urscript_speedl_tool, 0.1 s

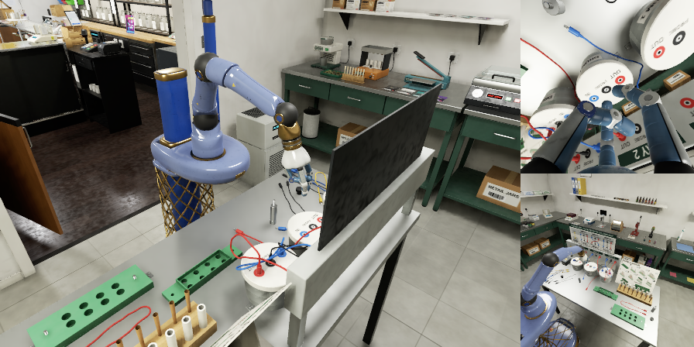R 146 583 872, 26 95 -16, 90 -30 -31, 25, tips 0 28 102, 15 8 147, -15 8 146. Base. Camera 794, 1 51 86, 100 -2 0

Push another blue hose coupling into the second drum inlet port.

speedl(in_tool([0.122, 0.018, 0.030, 0.81, 0.21, -0.30]), a=5)
rq_move(209)
set_thumb([0.000, 0.000, 0.000])
set_index([0.000, 0.000, 0.000])
set_middle([0.000, 0.000, 0.000])
set_base([0.000, 0.000, 0.00])
